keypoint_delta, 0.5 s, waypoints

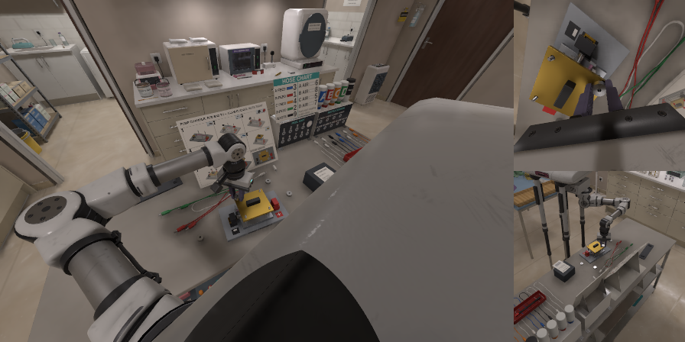R -71 509 392, 0 100 0, -94 -1 33, 22. Base. Camera 599, 0 69 72, 100 0 0

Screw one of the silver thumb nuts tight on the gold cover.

R500500500512500496488500504 B500500500
